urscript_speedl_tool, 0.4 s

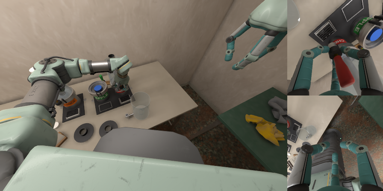R 286 175 256, 0 100 0, 50 0 -87, 32, tips 0 -24 147, 21 12 146, -21 12 146. L -162 524 461, -25 95 21, -93 -17 -33, 31, tips 0 24 146, 21 -13 146, -19 -10 146. Base. Camera 1527, 0 81 59, 100 0 0

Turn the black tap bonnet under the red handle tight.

speedl(in_tool([-0.001, 0.001, 0.000, 0.00, 0.00, 0.00]), a=5) # right
rq_move(198) # right
set_thumb([0.000, 0.000, 0.000]) # right
set_index([0.000, 0.000, 0.000]) # right
set_middle([0.000, 0.000, 0.000]) # right
speedl(in_tool([0.001, 0.004, 0.002, 0.49, -0.28, 1.64]), a=5) # left
rq_move(228) # left
set_thumb([0.000, -0.006, -0.002]) # left
set_index([-0.009, 0.008, -0.006]) # left
set_middle([0.013, 0.004, -0.008]) # left
set_base([0.000, 0.000, 0.000])
